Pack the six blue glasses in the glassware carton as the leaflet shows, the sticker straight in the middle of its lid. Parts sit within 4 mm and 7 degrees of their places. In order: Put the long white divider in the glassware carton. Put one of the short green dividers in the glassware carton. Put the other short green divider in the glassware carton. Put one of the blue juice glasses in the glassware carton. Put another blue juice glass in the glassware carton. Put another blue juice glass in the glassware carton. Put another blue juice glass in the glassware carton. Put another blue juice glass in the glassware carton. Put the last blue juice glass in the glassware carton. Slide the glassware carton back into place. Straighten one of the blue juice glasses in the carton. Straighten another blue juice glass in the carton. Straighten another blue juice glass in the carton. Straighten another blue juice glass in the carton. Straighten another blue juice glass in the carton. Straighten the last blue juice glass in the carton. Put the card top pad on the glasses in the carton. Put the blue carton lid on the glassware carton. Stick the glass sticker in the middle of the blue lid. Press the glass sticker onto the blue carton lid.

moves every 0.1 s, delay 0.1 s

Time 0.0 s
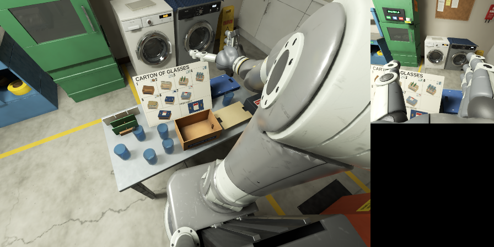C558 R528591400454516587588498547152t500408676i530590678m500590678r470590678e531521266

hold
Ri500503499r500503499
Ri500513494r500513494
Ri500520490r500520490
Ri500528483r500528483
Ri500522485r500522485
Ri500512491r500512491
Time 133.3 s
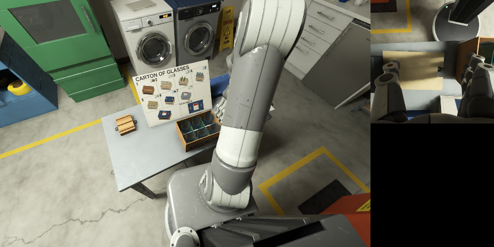C558 R567667369513594468407500463152t500408676i530590678m500590678r470590678e538536320

R507479503t500524506i500487504m500487504r500487503
R505477502502504499500t500499498i500499499m500499499r500499499
R504478501506508497500t500499500i500500499m500500499r500501500
R504483502513513495500t500487495i500506497m500506497r500506497
R504489504519517494500m500503499r500503499
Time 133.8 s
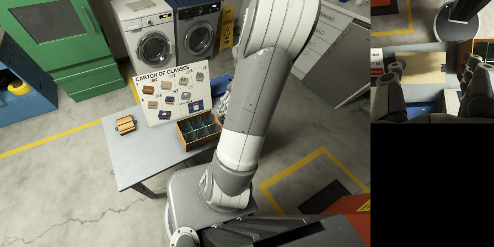C558 R571656371513595472405504469142t500418679i530583679m500584679r470584679e538532313

R505494505522518495500i500503499
R506497506523517497500
R506499507523518498500
R506501507523519500500
R506506507521520502500
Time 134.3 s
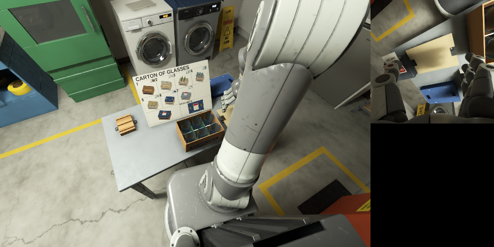C558 R574653375517598506402516507152t500412676i530587678m500587678r470587678e536525296

R507510506518522505500
R506512506512524508500
R505513506506525510500
R504514507499526511500
R504514506493525511500
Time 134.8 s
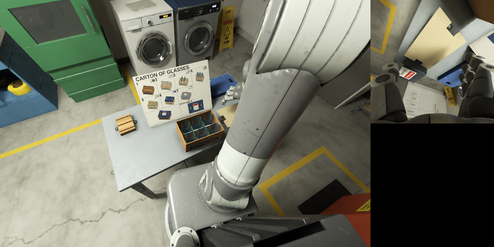C558 R577658379514596525414499552152t500412676i530587678m500587678r470587678e537525295

R503513506490525510500
R503513505489525510500
R503513504490525509500
R504513503492524507500
R501508502495515503500
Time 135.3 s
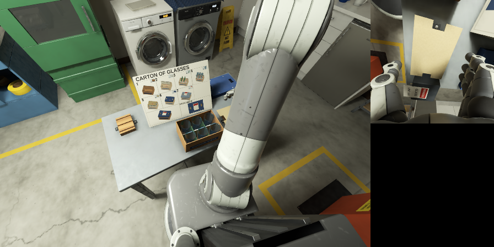C558 R579665381503600504450498587152t500412676i530587678m500587678r470587678e540532312

hold
R500499500500500500500
hold
R500503500i500499500r500499500
R500514500
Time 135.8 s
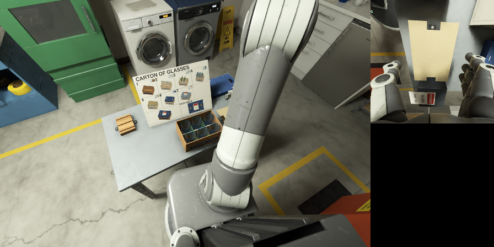C558 R579667382500600499462501593152t500412676i530587678m500587678r470587678e540534317

R501524499e501509514
R501525500501500500500e502509514
R500520500e503507511
R500516499
R500514500
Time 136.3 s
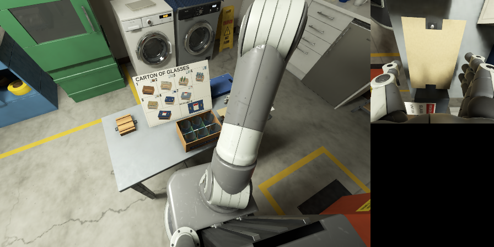C558 R579678381500600500462500592152t500411676i530586678m500587678r470586678e541538323

R500508500
hold
hold
hold
Rt500505500i500495500m500496500r500497499
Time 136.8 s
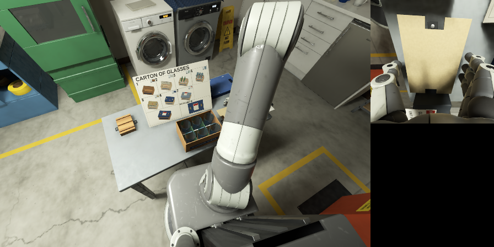C558 R579681381500600500462500592152t500411676i530586678m500587678r470586678e542540325

Rt500511500i500494500m500489500r500490500
Ri500494500
Rt500503500i500495500m500496500r500495500
Rt500501500i500496500m500498500r500498500
Rt500507503i500495501m500495501r500496501
Rt500520504i500490502m500488502r500489502
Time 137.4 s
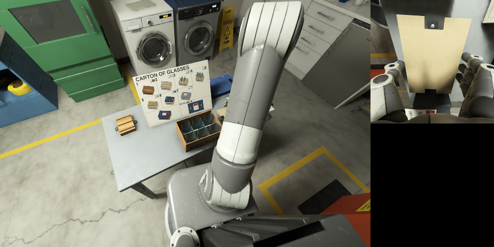C558 R579681381500600500462500592134t500419676i530577678m500577678r470577678e542540325

Rt500529504i500486503m500484502r500484502
Rt500524504i500488503m500487502r500487502
Rt500524502i500487501m500486501r500486501
Rt500520502i500489501m500488501r500488501
Rt500517502i500491501m500489501r500490501
Rt500513502i500494501m500492501r500493501
Rt500508502i500497501m500495501r500496501
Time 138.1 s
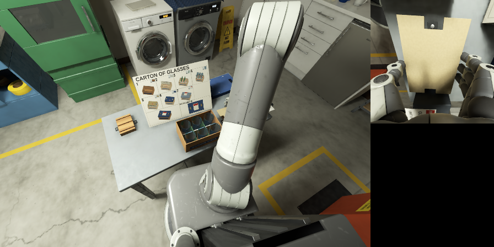C558 R579681381500600500462500592129t500421677i530574678m500574678r470574678e542540325

R496500498t500505501i500499501m500497501r500497501
R492499497500499500500t500503500i500499500m500498500r500498500
R488499496t500502500i500499500m500498500r500498500
R485499495
R484499494t500502500i500500499r500499500
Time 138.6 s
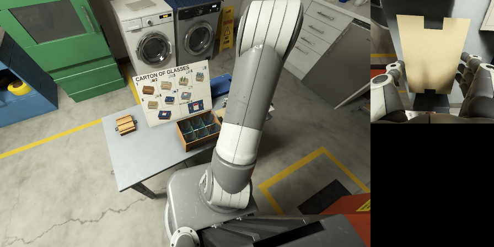C558 R575681380500600500461500592132t500419676i530575678m500574678r470574678e541539323

R485500494500499500500m500499500
R489501496t500501500i500501500
R493501498
R497501499r500499500
hold
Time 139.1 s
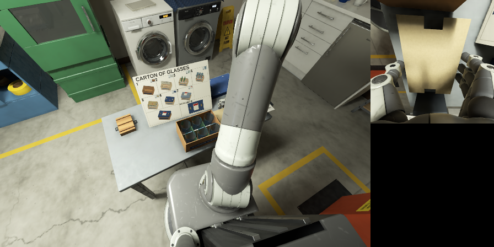C558 R569681378501600500460500592132t500419676i530576678m500575678r470575678e538537321

R500500500500500501500t500501500
R500500500
hold
Rt500501500m500499500
Rt500501500m500499500r500500501
Rt500499500i500501500m500501500r500501500
Rt500498500i500503500m500503500r500502500
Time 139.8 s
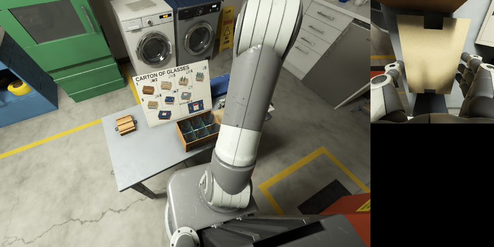C558 R569681378500600500460500592133t500419675i530576678m500575678r470575678e538537321

Rt500496500i500504500m500504500r500504500
Rt500495500i500505500m500507500r500507500
Rt500495501i500509500m500511500r500510500
Rt500495501m500508500r500508500
hold
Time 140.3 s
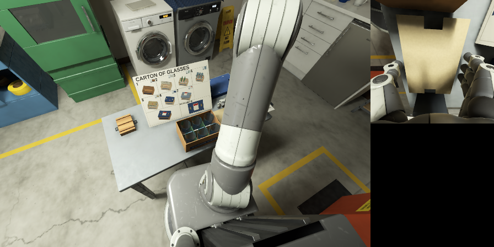C558 R569681378500600500460500592150t500412675i530585678m500586678r470585678e538537321

hold
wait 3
Rt500501500
R500499500
R500497500
R500493500
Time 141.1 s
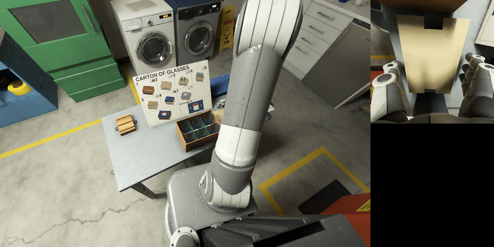C558 R569681378500600500460500592152t500411676i530588678m500587678r470588678e538537321

R500489500
R500486500
R500480500
R499474499
R497471499
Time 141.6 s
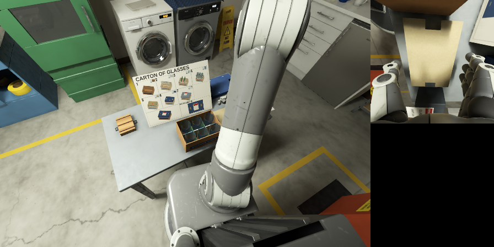C558 R569673377500600500460499592152t500411676i530588678m500587678r470588678e537534317

R494472497
R485475492
R476478486
R471479483
R470480483
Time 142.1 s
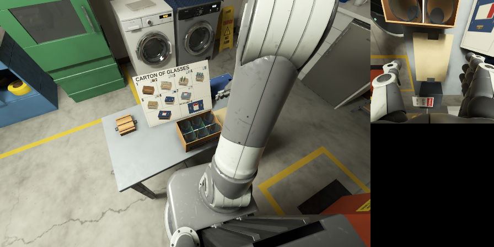C558 R561659373500600501460499592152t500411676i530588678m500587678r470588678e534528303

R471482484
R472483485
R477486487
R483489491
R491495495
